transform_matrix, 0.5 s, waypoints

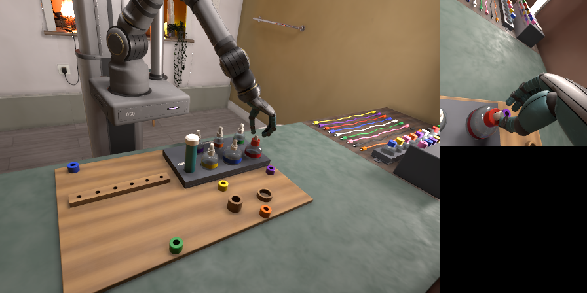R 497 231 857, 0 0 -100, 70 71 0, 19, tips 12 23 105, 18 54 105, 4 54 104. Base. Camera 919 -292 1177, -64 57 -51, 60 79 13
matrix: -0.710 0.704 0.000 0.497 0.704 0.710 -0.001 0.231 -0.001 0.000 -1.000 0.857; gripper: 0.019; thumb: 0.012 0.023 0.105; index: 0.018 0.054 0.105; middle: 0.004 0.054 0.104
base: 0.000 0.000 0.000

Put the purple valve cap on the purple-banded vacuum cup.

matrix: -0.737 0.675 -0.001 0.565 0.675 0.737 -0.002 0.240 -0.001 -0.002 -1.000 0.802; gripper: 0.035; thumb: 0.013 0.016 0.104; index: 0.018 0.063 0.106; middle: 0.004 0.063 0.105
